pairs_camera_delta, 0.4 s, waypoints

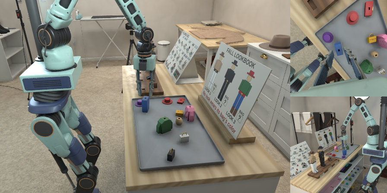R 1 -24 1100, 2 89 46, 97 9 -21, 41. Base. Camera 586, -2 -89 -45

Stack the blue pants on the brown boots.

position x=+1 y=+20 z=+10 | base forward=+0 left=+0 turn_left=+0.0
